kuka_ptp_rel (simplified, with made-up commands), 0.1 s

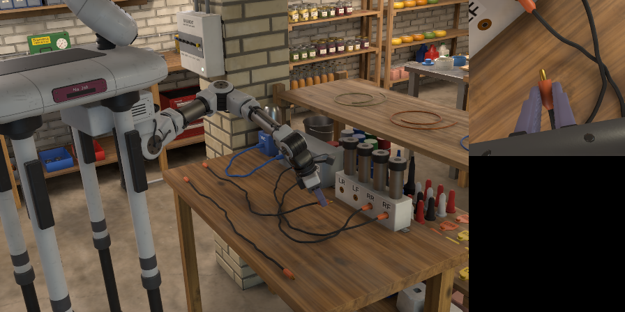R joints -12 101 104 110 -72 -63 -65, 662 -364 84, 33 -24 -91, -64 -77 -2, 15. Torso joints 647. Base. Camera -484 -1316 858, 59 71 -38, 75 -66 -6

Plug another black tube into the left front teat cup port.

PTP_REL {A1 1.19, A2 -0.34, A3 0.54, A4 -3.48, A5 -0.40, A6 -1.91, A7 -3.81}
GRIP(0.2)
SET_torso({t1 -1.4})
